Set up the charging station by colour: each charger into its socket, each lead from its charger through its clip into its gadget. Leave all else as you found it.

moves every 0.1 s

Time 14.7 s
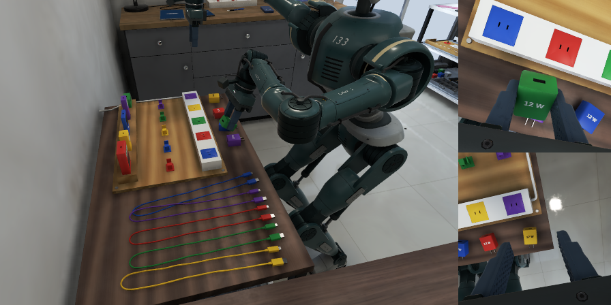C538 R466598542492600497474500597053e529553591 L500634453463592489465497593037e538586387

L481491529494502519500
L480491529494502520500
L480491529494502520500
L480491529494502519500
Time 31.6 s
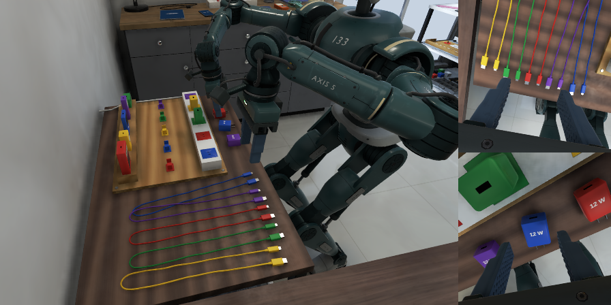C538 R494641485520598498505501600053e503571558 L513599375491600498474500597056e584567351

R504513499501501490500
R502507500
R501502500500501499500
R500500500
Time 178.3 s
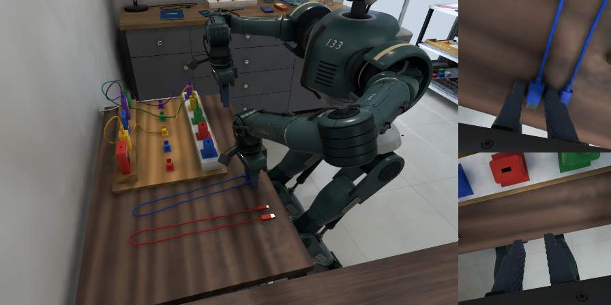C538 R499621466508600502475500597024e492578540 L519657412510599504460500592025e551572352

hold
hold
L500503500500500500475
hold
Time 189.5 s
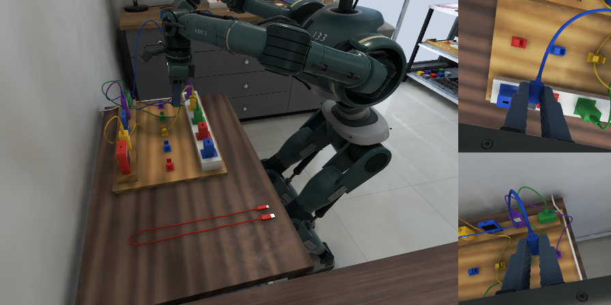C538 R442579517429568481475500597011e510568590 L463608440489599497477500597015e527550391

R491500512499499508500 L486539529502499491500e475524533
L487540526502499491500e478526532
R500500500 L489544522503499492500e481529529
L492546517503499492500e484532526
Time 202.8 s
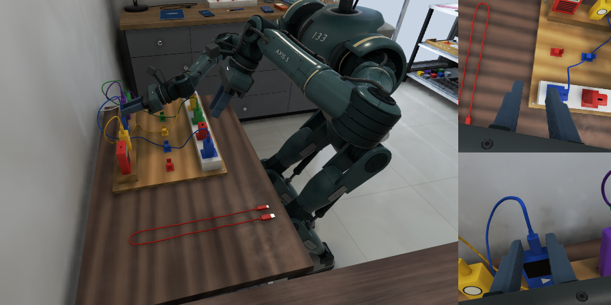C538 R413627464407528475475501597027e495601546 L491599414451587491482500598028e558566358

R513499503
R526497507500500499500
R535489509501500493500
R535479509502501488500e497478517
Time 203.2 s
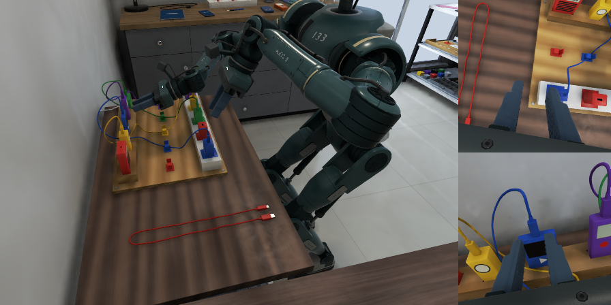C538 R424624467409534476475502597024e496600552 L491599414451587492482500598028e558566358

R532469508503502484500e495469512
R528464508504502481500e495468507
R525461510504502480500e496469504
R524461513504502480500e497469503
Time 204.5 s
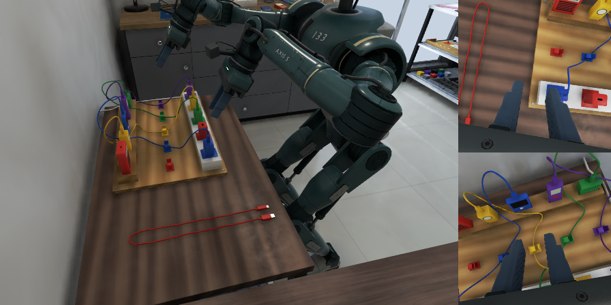C538 R445594481444582489482501598024e493573556 L491599414451587491482500598028e558565358

B500508510
B500515521
B500523531
B500528539
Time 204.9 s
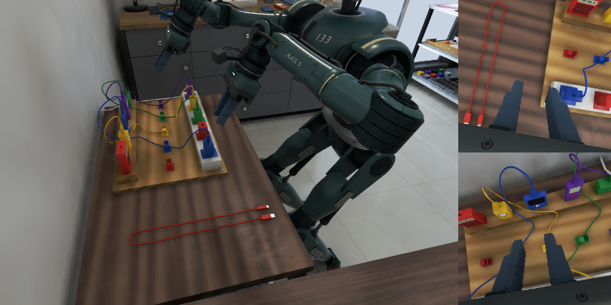C538 R446594467445582486477501597024e491573545 L496599404452587489477500597028e566565351

B500532544
B500533547
B500532545
B499528540
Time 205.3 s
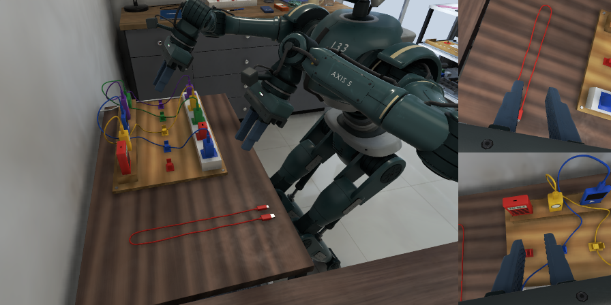C538 R453594435447582479464501593024e487573518 L511599378454587483464499593028e587565335

B499523533
B500516524
B501509513
hold
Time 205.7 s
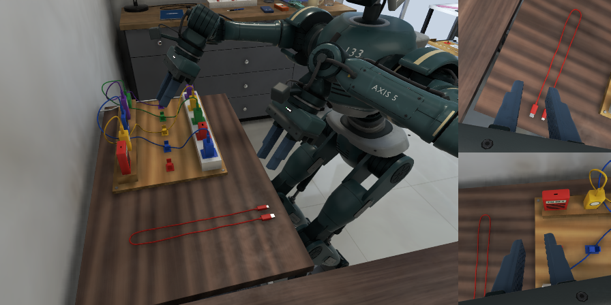C538 R459594417449582475457501590024e486573502 L521599365455587479457499590028e600565328

hold
hold
hold
hold
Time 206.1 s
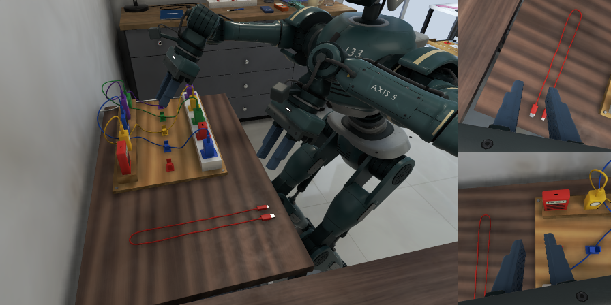C538 R458594418449582475457501590024e486573503 L520599365455587479457500590028e600565328

hold
R503501501500500499500 L500502501500500499500
R516503505502502494500 L502515505502502493500
R531507510504503488500 L503530510505505487500
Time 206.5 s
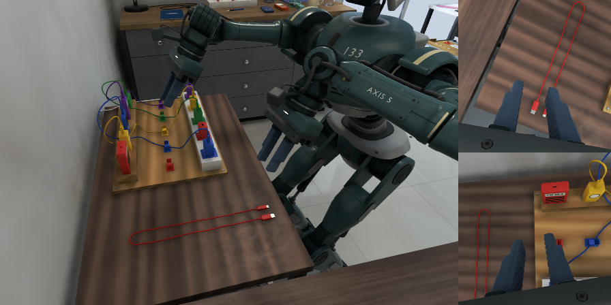C538 R463595419453585477459502591024e486573503 L521603367461590482459500591028e599566328

R543509513505503486500 L505542513506506483500
R549511514506504485500e501490502 L505547515505506483500
R551513515506504485500e502479506 L506549516505506483500
R550515516506504485500e502478509 L506549516506506483500
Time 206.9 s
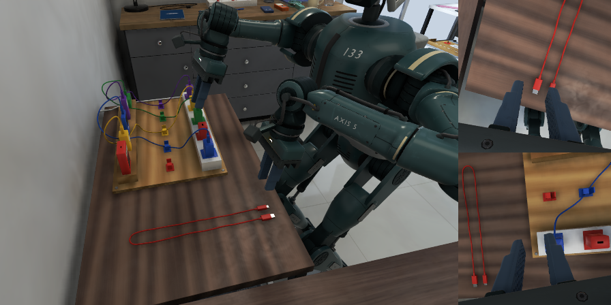C538 R483599425471595487464502593024e486569504 L523622373483598492467502595028e591572329

R548522516506504484500e501491505 L505549515506506483500
R546529515506504484500 L505549513506506483500
R541535513506504484500 L505541508505505485500
R537538511505504484500 L504530504504504488500
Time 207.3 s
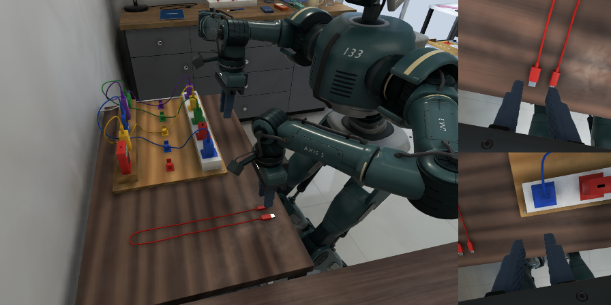C538 R499610431489599495469501595024e486570505 L525639377504600501475500597028e582579332

R529534509505504484500 L502517502502503493500
R521526507505504485500
R511515504503502491500 L500500500500500500500
hold
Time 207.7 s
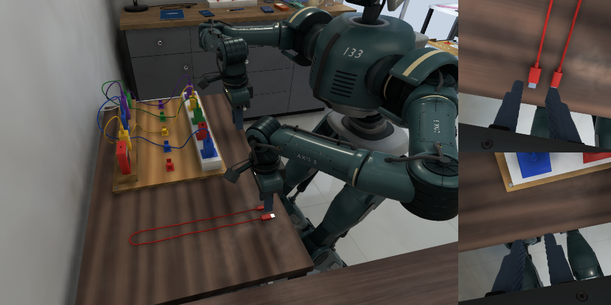C538 R508621434508600502474500597024e486578505 L525644378510599502477500597028e580581333

hold
hold
L500512500500498500497e500502500
L501524500500496500497e499507501
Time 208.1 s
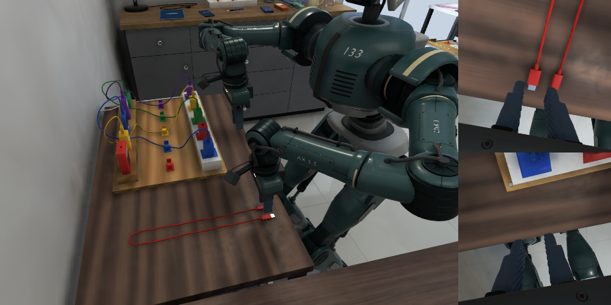C538 R508621434508600502474500597024e486578505 L525647378510599503475500597025e580582333

L502528500e501510500
L502524500
L502517501
L502513501
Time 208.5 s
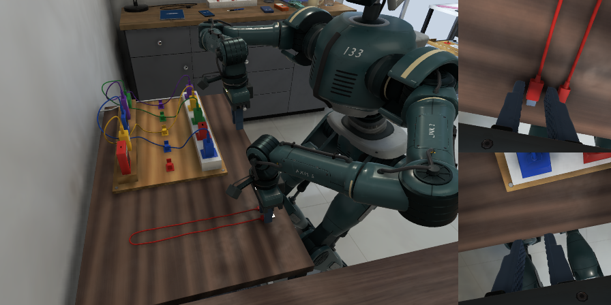C538 R508621434508600502474500597024e486578505 L526656378510599503474500596025e580586333

L501508500
L500506499
hold
hold
R500500499 L500503500500500500475
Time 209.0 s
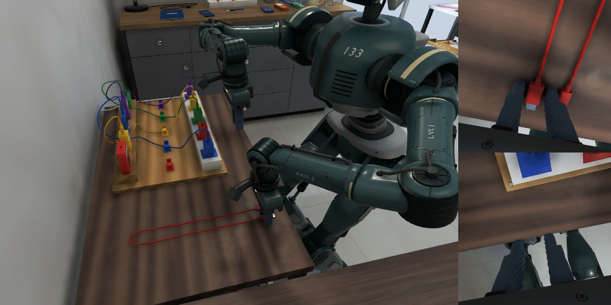C538 R508621434508600502474500597024e486578505 L526657378510599503474500596025e580587333

hold
hold
hold
hold
hold
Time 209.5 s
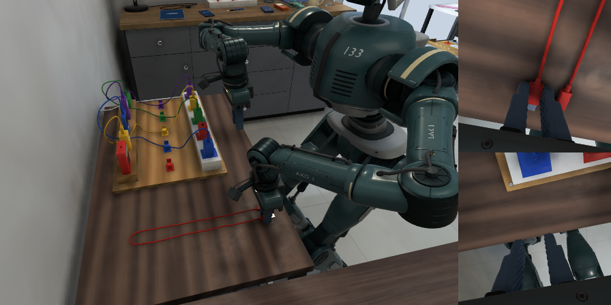C538 R508621434508600502474500597024e486578505 L526657378510600502474500596015e580587333

L500487498500500501500
R500501498501501499500 L500471495499500503500
R503505486501501498500 L501460485499500504500
R506509471501501497500 L502461473499500504500
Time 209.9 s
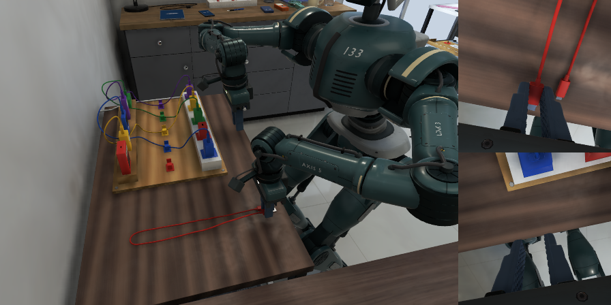C538 R509622432509600502475500597024e486579503 L527647375506600501474500596015e583583331

R509513459501501496500 L502466463499500504500
R510515454501501495500 L503470458499500504500
R510516452501501496500 L503473456499500504500e529488493
R510515451500501496500 L502474455499500504500e528489494
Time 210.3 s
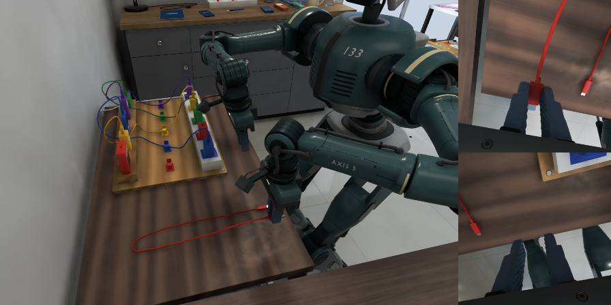C538 R513627414516599505476499597024e489582485 L528634359500600500474500596015e596577327

R510515451500501496500 L503475456499501504500e525490496
R510516452500501496500 L503475457498500504500
R511519453500501496500e524505457 L503479463498500504500
R511523457500501496500 L502485472499500504500
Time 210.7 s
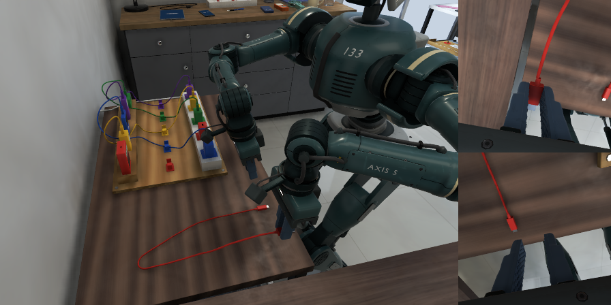C538 R518634394522597505477500597024e498585466 L529624341494600499474500597015e606574326

R509525472500501497500 L500492485499500503500
R507525486500501497500
R504516496
hold
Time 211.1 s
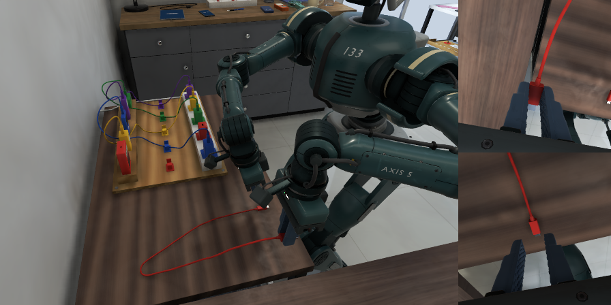C538 R521643386526596506479500598024e504590458 L529622337491600498474500597015e608574326

hold
hold
R502511500500498500497
R504522501501496500500
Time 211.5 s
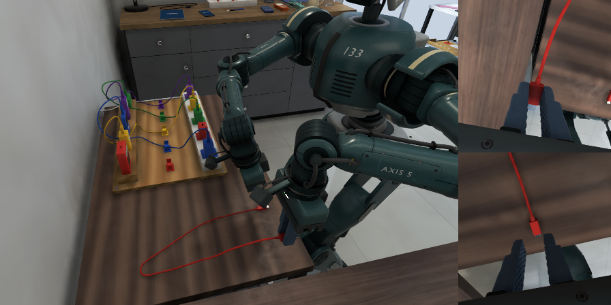C538 R521645386526596506478500597021e505591458 L529622337491600498474500597015e608574326

R506526502501496500500
R506522502
R505517501
R504513501
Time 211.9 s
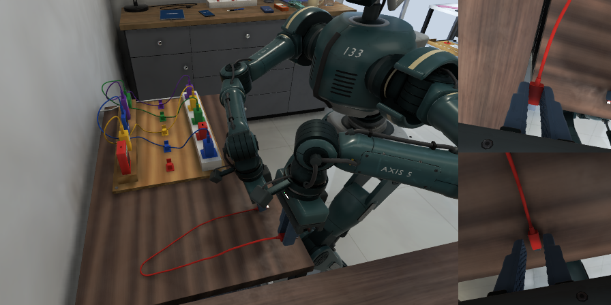C538 R524654386526596507474500597021e506596457 L529622337491600498474500597015e608574326

R502509501
R500506501
R499503500
hold
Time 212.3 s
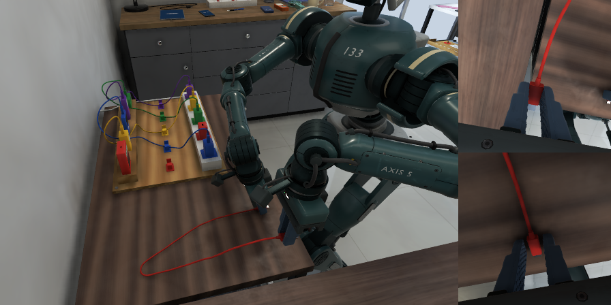C538 R525657387526596507474500597021e507597458 L529622338491600498474500597015e608574326

hold
R499502500500500500479
hold
hold
hold
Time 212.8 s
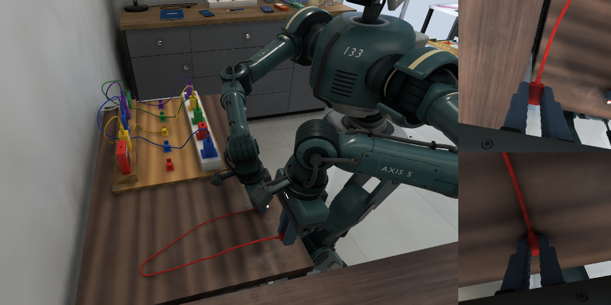C538 R524657387526596507474500597012e507597458 L529622338491600498474500597015e608574326

hold
hold
R498485499499500503500 L494490505499499502500
R496467499498499505500e492479502 L488480511499497504500
R494451501497498507500e489469503 L483472516498497505500
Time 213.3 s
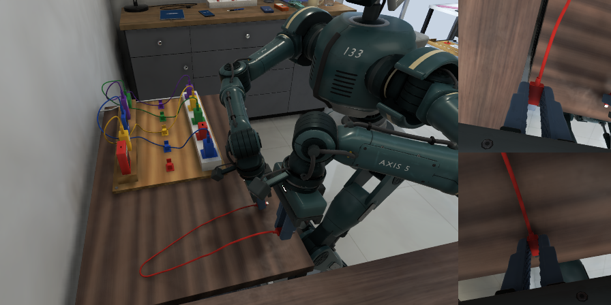C538 R524653386524597506474500597011e505593458 L528619339489599497473500596015e606572326

R491448504497498509500e488466508 L482471518498497505500
R486448509497498510500 L481469519499497505500
R480451515497498510500 L481469519499496505500
R474457521497497510500 L481469518499496504500
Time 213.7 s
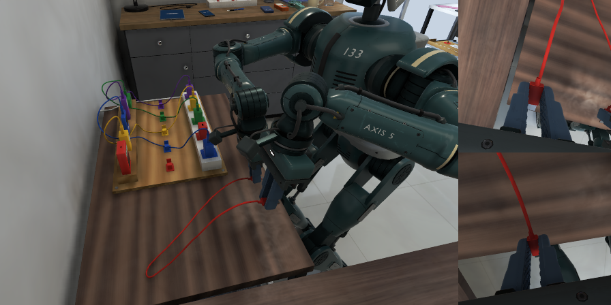C538 R519632389511599502471501596011e499580463 L520607346483598494468500595015e598568328

R471461525496497510500 L480469518498497505500
R469464528496497510500 L480469518498497505500
R468465529497498510500 L481470518498496505500
R467465529497498511500e489476533 L481469518498496505500e480481511
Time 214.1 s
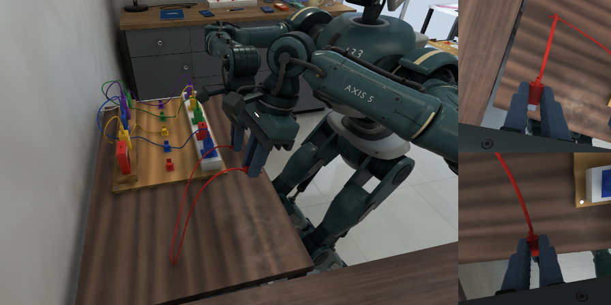C538 R505613401494600496467502594011e493571476 L511592354476596490463500593015e589562331

R468465528497498511500e491476533 L482470518498497505500e481481512
R468465529497497510500 L484475515499497505500e486484510
R468465529497497510500 L488482511499497505500e489490508
R468465528497498510500 L493490506499498503500
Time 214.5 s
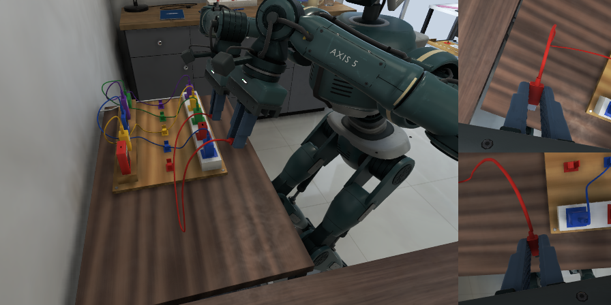C538 R491599413479597490463502593011e489562491 L504582361470594486458500591015e583556335

R469465528497498511500
R468465529497498511500
R469466528496497511500
R474472524496497510500
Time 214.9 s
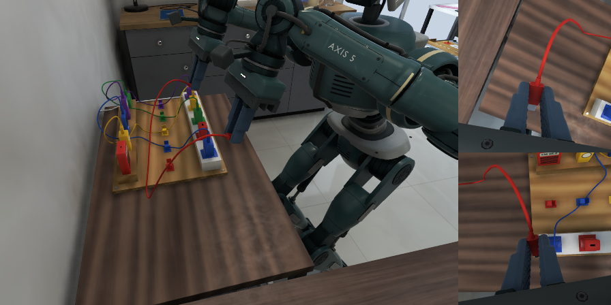C538 R479586423467593485460501592011e489557505 L503581361469594485458500591015e582555336

R481479517497498509500
R489488509498499506500
hold
hold
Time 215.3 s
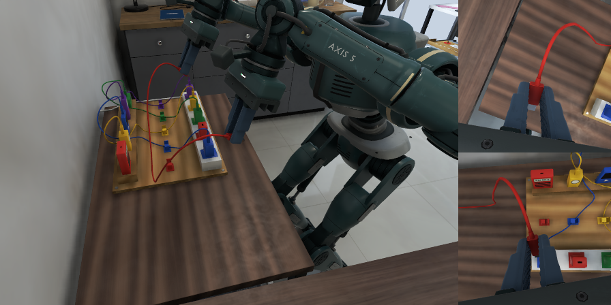C538 R472578429457588480457500590011e489556511 L503581361469594486458500591015e582555336

hold
hold
R500500500
hold
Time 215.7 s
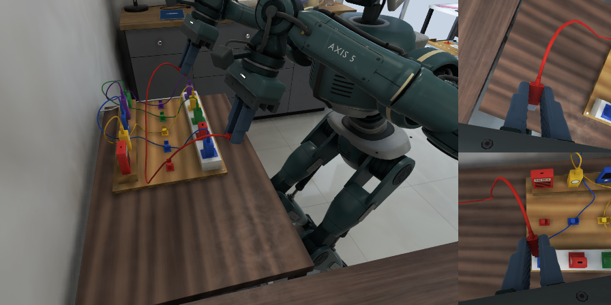C538 R472578429458588480457500590011e489556511 L503581361469594485458500591015e582555336

hold
B499496493
B498488481
B497480466
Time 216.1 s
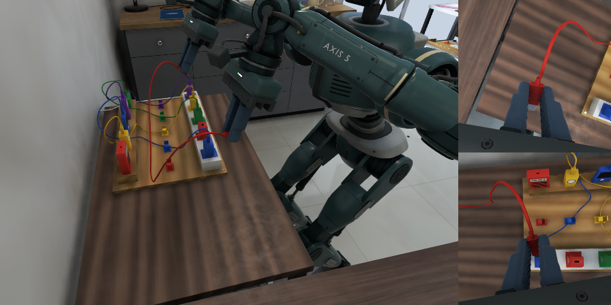C538 R472578431457588481459500591011e490556515 L502581363469594486459500591015e579555338

B496474456
B495473453
B495475458
B497481468
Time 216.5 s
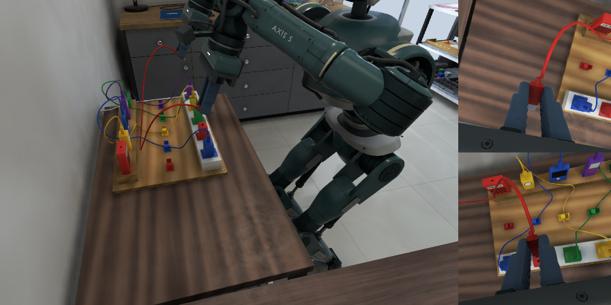C538 R466578461455588486472500596011e495556539 L487581389467594490472500596015e560555352

B498490483
R500500498501500500500
R501500498
hold
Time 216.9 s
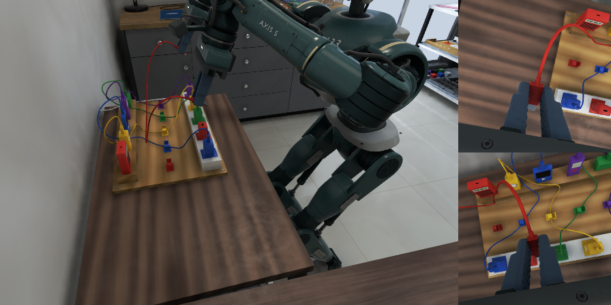C538 R465578468455588488474500597011e497556545 L484581395467594491475500597015e557555356

hold
hold
hold
hold
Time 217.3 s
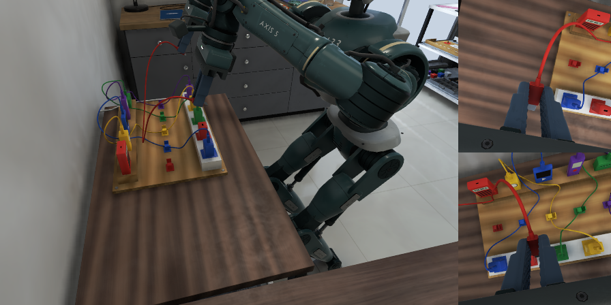C538 R465578467455588488474500597011e497556544 L484581395467594491475500597015e557555356

hold
hold
hold
hold
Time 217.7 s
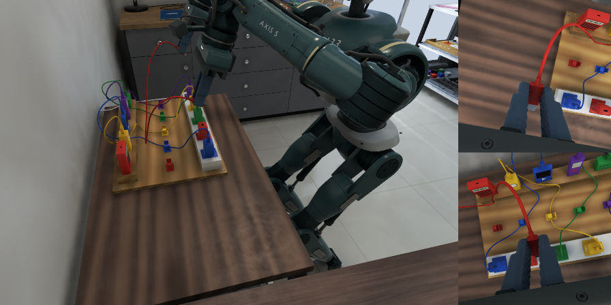C538 R465578468455588488474500597011e497556544 L484581395467594491475500597015e557555356

hold
hold
R493500512499500505500 L494512509501500496500
R485501525497500510500 L488524519502500493500
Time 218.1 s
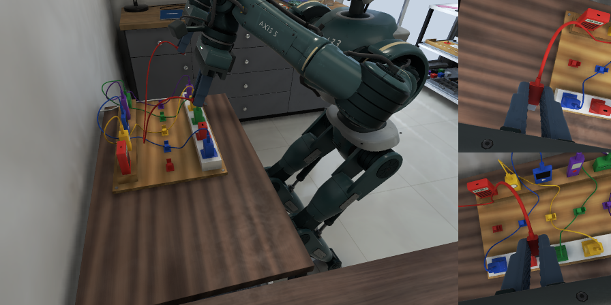C538 R465578469452587488474499597011e497556546 L483582396469595492475500597015e555556357

R478502536496500513500 L483533527502500491500
R476501539497500513500 L482536530502500491500
R476500540497500513500 L482538530502500491500
R476501539497500513500 L482539530502500492500
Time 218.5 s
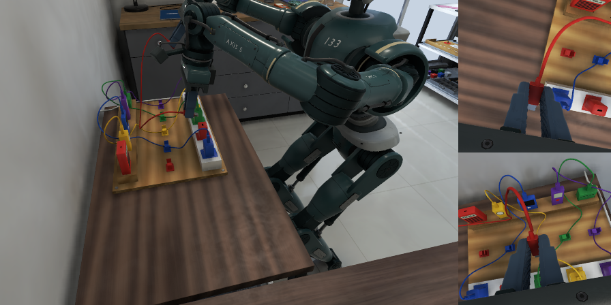C538 R456579482439578484474500597011e502562563 L477595406480598495475500597015e543560366

R479501533497500513500 L481538530502500492500e474513528
R485500525497500512500 L481538530502500492500e475513531
R492500513498500508500 L482539529503500492500
L484541527503500491500
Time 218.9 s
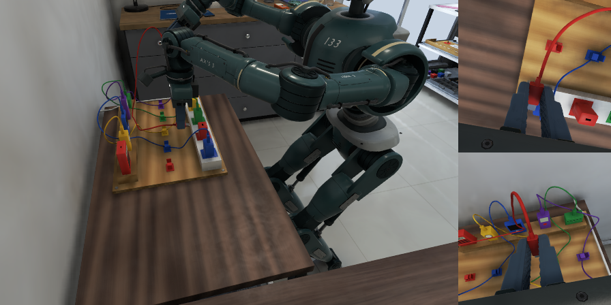C538 R448579495426564480474500597011e508568575 L468614420494600498474500597015e532567378

R500500500 L486544523502500491500
L488547518502500492500
L492549512502500492500
L496549507502500492500
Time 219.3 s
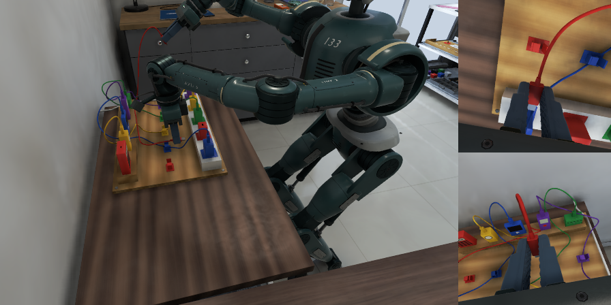C538 R448579495426564480474500597011e508568575 L463630428506600501474500597015e525578392

L498542503502500495500e495520516
L499531500501500498500
L500516499
hold
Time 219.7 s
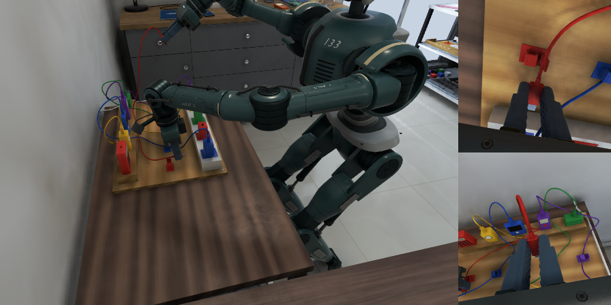C538 R448579495426564480474500597011e508568575 L463647429513599504474500597015e524585396

L500500500
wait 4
L500499499
hold
hold
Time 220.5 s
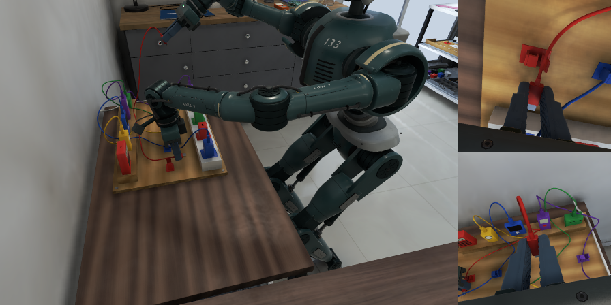C538 R448579495426564480474500597011e508568575 L463647429512599504474500597015e524585396

L500500500500500499500
hold
L500503501
L501507501499500498500
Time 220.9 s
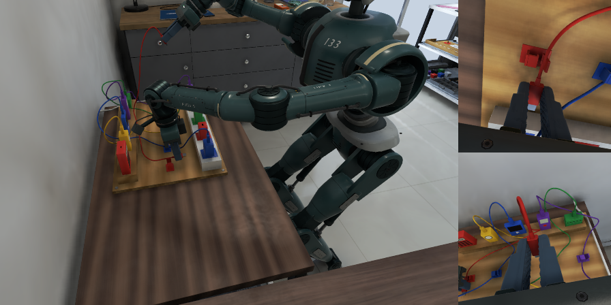C538 R448579495426564480474500597011e508568575 L463647429513599504474500597015e523585397

L501510501
L500512501
L500512499
L500510499
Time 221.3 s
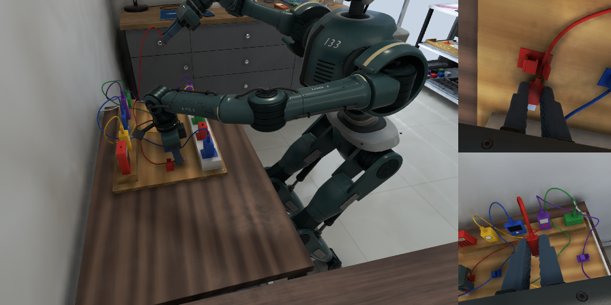C538 R448579495426564480474500597011e508568575 L463652429515599503474501597015e523587399

L500507499
hold
L501502498
L501501495
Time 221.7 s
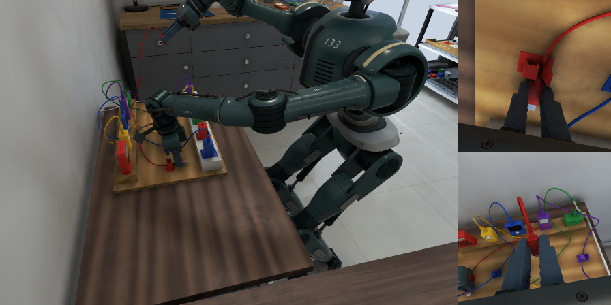C538 R448579495426564480474500597011e508568575 L463654428515599503474501597015e523588399

L502500493
L502500492500501499500
L502498494
L501496498500500500500
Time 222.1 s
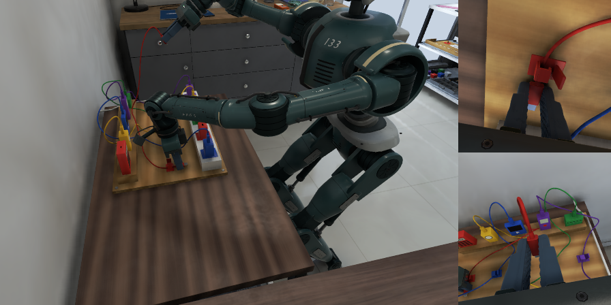C538 R448579495426564480474500597011e508568575 L464654425516599503475501597015e524588397

L502494501
L503493502
L503494502
hold
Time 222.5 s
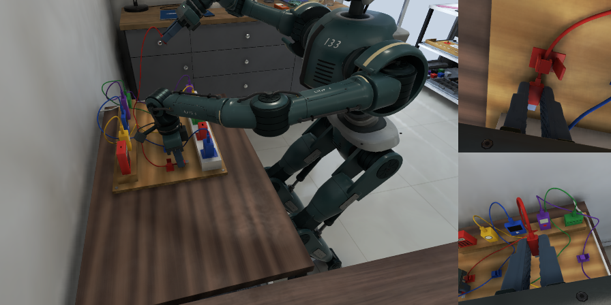C538 R448579495426564480474500597011e508568575 L465651426515599503475501597015e524587395

hold
R500500500
hold
R498502497 L500495501
R496504492500500502500e497497496 L501487502
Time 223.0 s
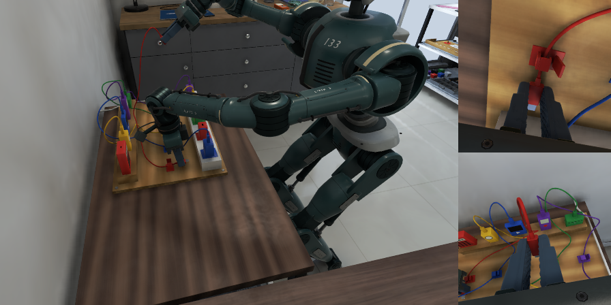C538 R447580494426564480474500597011e508568574 L465650426516599502475502597015e524587395

R494506488499500503500e495498493 L501480502499500503500
R493506485499500504500e493501491 L501473502498500509500
R492508484499500504500e491505488 L501472502497500514500
R491508483499500504500 L502474502496500517500
